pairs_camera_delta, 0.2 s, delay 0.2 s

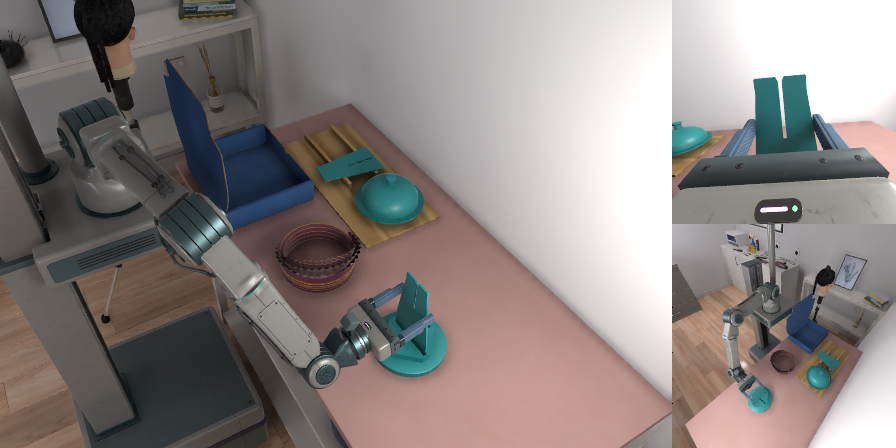R 153 159 1189, 84 -47 26, 52 60 -61, 81. Base. Camera 1097, 0 -71 -70

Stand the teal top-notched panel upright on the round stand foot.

position x=-1 y=+12 z=+14 rotation rx=+0.5 ry=+0.0 rz=+0.0 grip=-10 | base forward=+0 left=+0 turn_left=+0.0
